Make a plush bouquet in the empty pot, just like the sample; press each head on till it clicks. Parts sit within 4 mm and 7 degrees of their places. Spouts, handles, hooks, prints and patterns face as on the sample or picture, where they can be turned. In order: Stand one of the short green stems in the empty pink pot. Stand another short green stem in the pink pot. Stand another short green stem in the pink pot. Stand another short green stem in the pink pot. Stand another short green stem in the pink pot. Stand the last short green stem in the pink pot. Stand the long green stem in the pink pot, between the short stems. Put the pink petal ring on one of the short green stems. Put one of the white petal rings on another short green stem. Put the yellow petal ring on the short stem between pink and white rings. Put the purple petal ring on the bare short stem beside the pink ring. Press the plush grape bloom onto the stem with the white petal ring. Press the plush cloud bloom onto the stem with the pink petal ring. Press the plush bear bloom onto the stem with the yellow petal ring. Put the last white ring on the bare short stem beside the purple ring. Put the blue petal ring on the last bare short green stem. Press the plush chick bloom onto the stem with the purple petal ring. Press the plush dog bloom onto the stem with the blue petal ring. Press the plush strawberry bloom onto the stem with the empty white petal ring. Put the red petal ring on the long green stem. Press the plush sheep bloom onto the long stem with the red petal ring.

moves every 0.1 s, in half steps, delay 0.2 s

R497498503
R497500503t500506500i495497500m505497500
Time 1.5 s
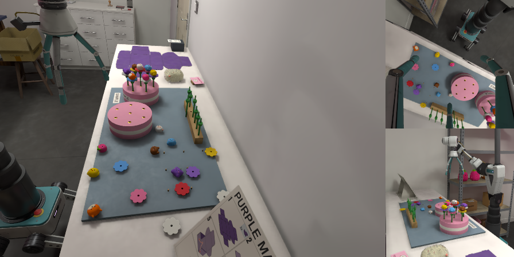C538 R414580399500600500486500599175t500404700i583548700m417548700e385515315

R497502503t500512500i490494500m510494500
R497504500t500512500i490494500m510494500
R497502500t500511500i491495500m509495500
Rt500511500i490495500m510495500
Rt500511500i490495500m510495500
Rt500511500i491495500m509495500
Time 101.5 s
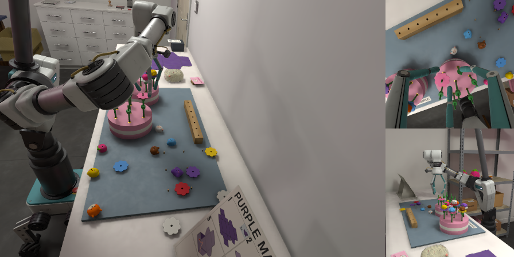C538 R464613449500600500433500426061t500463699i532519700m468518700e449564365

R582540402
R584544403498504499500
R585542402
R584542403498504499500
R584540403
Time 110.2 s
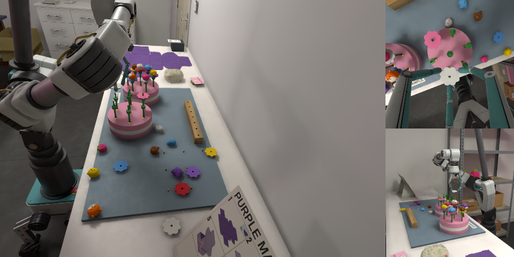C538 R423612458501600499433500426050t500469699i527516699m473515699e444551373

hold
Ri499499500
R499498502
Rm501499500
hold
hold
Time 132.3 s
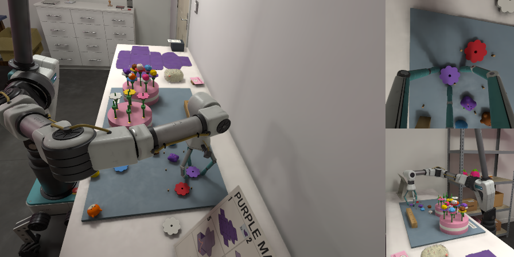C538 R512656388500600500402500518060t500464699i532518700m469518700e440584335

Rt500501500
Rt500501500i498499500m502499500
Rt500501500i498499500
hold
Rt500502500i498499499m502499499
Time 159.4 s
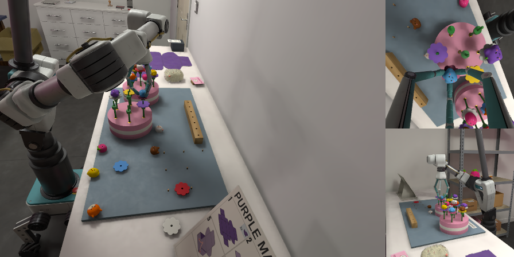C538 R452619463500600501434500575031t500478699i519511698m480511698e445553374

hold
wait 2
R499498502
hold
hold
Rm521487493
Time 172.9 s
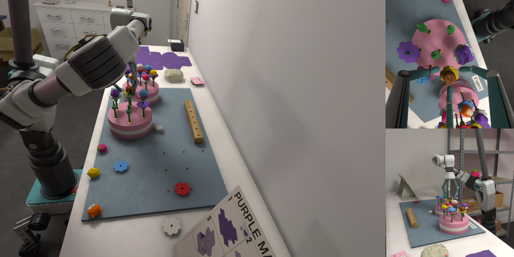C538 R435620469498600507432494573060t500463700i531518699m468518699e444551375

hold
R496492502
R496472502
R499448494500498500500
R511426470498494499500
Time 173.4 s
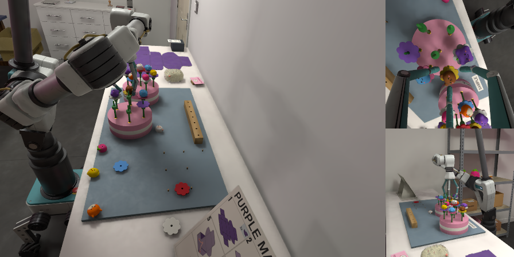C538 R435620469498600507432494573061t500463699i532518699m468518699e444550375

R525424441498488499500
R540454409497484500500
R550492388497480500500
R554524379497476500500
R554538376498472499500e486564388
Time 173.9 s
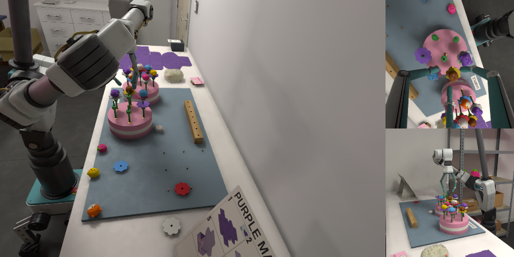C538 R440608456498600506426494567061t500463699i532518699m468518699e441551364

R553542378498470499500
R553542378497468497500
R554542379497466497500
R554542379497466497500
R553542378497464497500
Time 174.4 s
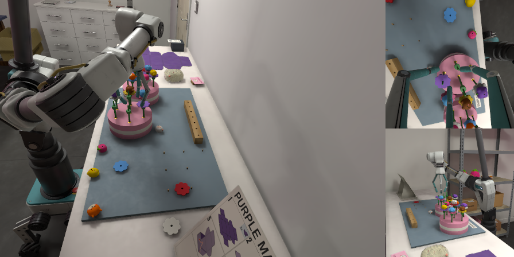C538 R452617430497600505413495549061t500463699i532518699m468518699e437565342

R553542378497464497500e455560419
R553542378497462497500e453556428
R554542379497462497500e449552430
R554542379497462497500
R554544379497464497500
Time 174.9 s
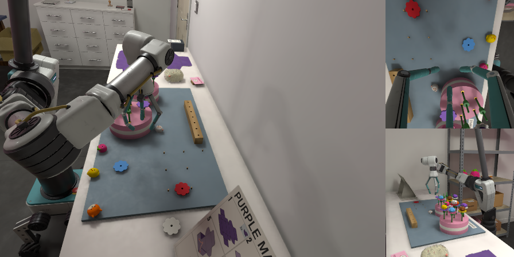C538 R464626404497600504403496525061t500463699i532518699m468518699e428578325

R554542376497464497500
R554542376497464497500
R554542376498466496500
R553542378498466496500e458530466
R553542378498468496500
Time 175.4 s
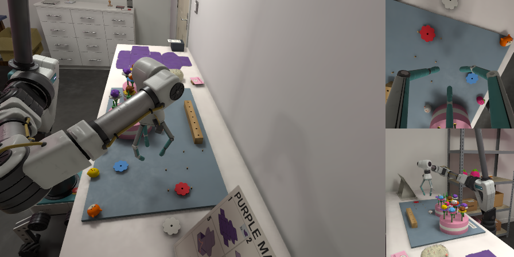C538 R474634380497600502400497502061t500463699i532518699m468518699e418588315

R553542378497470497500
R554542379497472497500
R554544379497476497500
R553544378498478496500
R549546385498484496500
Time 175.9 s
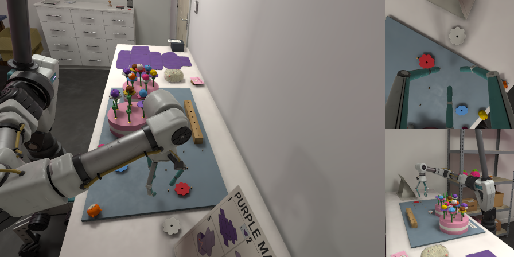C538 R487645352498600501402499478061t500463699i532518699m468518699e412593310

R539548408
R526542436
R515528466498498499500
hold
hold
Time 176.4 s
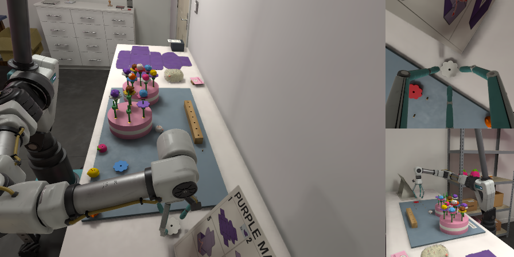C538 R495654334499600501404500472061t500463699i532518699m468518699e410596309

R497496503
hold
hold
hold
hold
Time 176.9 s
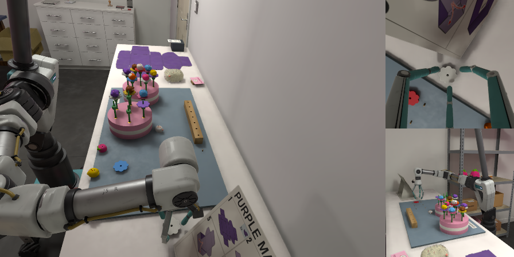C538 R495655333500600500404500471061t500463699i532518699m468518699e410596309

hold
hold
R497494503
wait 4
R497500503
R497504507
R495508509
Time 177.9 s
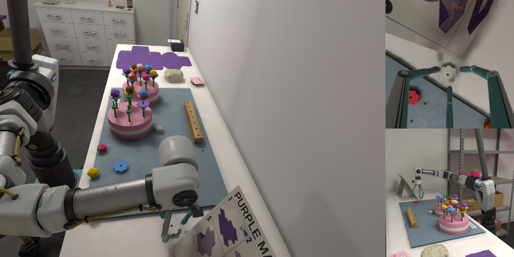C538 R495655333500600500404500471061t500463699i532518699m468518699e410596309

R497510510
R497510507
R497510507
R496510505
R496508505
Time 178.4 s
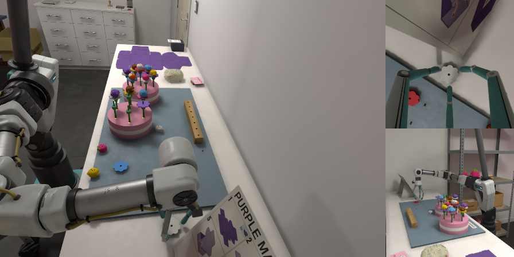C538 R495657335500600500404500471061t500463699i532518699m468518699e410596309

hold
R497500503
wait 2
Rt500505500i496498500m504498500
hold
Rt500505500i496498500m504498500
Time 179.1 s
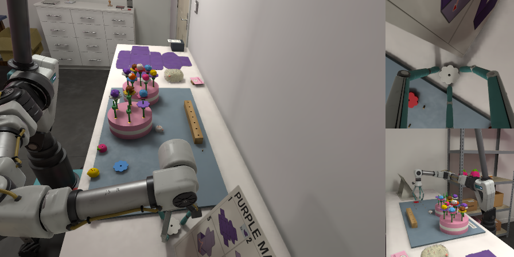C538 R495659335500600500404500471059t500464699i531518699m469518699e410597309

Rt500501500
Rt500501500i498499500m502499500
Rt500502500
hold
Ri498498500m501499500
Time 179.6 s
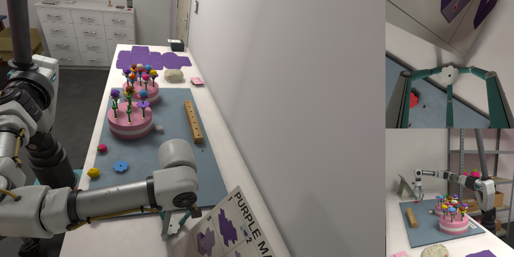C538 R495659335500600500404500471050t500469700i527516699m473516699e410597309

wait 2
Ri499499500m501500500
hold
R499490502
R499480502e503490503
R495462509t500501500
R485446521
R473440545498496499500
R458442574498488499500
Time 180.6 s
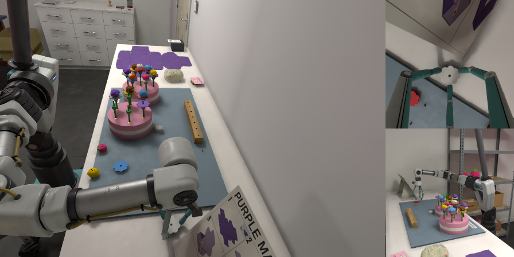C538 R495655335500600500404500471050t500468700i527516700m473516699e410595309

R446448598500478500500
R438450612500470500500
R435452615502466501500
R435452615502462501500e515482510
R435452615502460501500e521476515
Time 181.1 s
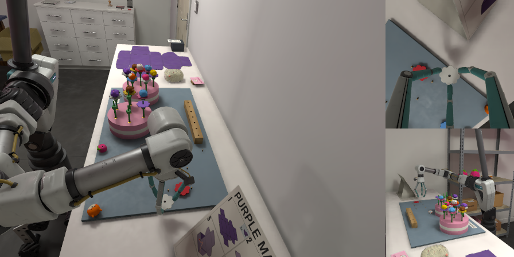C538 R485643354501600500410501457050t500468700i527516700m473516699e411593309

R437452616500456500500e528472520
R437452616500454500500e532474524
R437452616500452503500e539472529
R435454615500452503500e543470532
R435454615502454501500m500499500e542468537
